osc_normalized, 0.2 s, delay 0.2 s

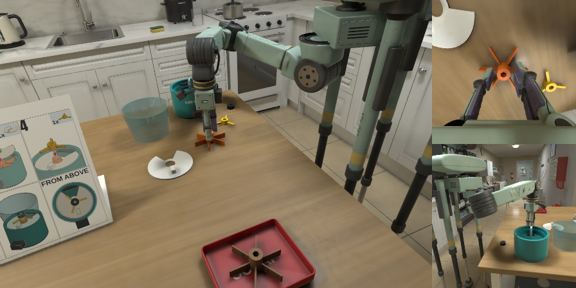R 581 116 41, 0 0 -100, -7 -100 0, 40. Base. Camera 536 840 481, 3 -83 -56, -100 1 -7

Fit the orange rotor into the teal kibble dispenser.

[-0.001, -0.004, -0.002, 0.000, 0.000, 0.000, 0.73, 0.000, 0.000, 0.000]
